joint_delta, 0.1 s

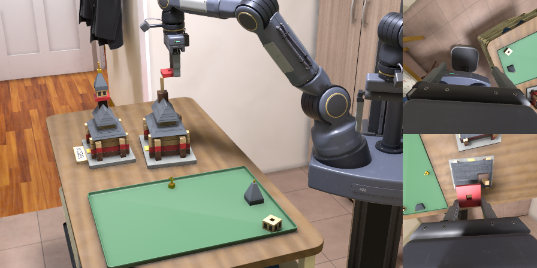R joints 54 19 -71 66 28 89 -55, -17 -674 289, 0 0 -100, -89 -46 0, 50. L joints -48 30 -1 80 -13 85 50, 373 -58 319, 0 0 -100, 0 -100 0, 110. Torso joints 579. Base. Camera 1583 -170 838, -88 -23 -42, -25 97 -1

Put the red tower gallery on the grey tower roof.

R650563549387580561475488 L500500500500500500500500 B500500500
